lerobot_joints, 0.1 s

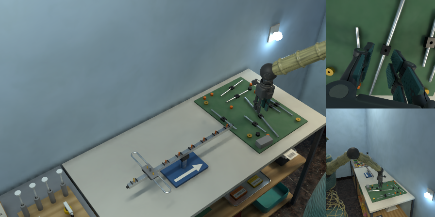R joints 144 46 6 105 -57 -50 46, 679 -504 886, 0 0 -100, -45 -89 0, 36. Torso joints 596. Base. Camera 51 966 2231, 50 -55 -67, -74 -67 0
{"j1.pos": 144.2, "j2.pos": 46.4, "j3.pos": 5.6, "j4.pos": 104.6, "j5.pos": -57.5, "j6.pos": -49.5, "j7.pos": 45.7, "grip.pos": 32, "t1.pos": 596.2, "forward.pos": 0.0, "left.pos": 0.0, "turn_left.pos": 0.0}

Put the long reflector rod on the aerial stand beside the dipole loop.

{"j1.pos": 143.7, "j2.pos": 47.1, "j3.pos": 4.5, "j4.pos": 104.2, "j5.pos": -58.0, "j6.pos": -48.6, "j7.pos": 45.1, "grip.pos": 32, "t1.pos": 596.5, "forward.pos": 0.0, "left.pos": 0.0, "turn_left.pos": 0.0}
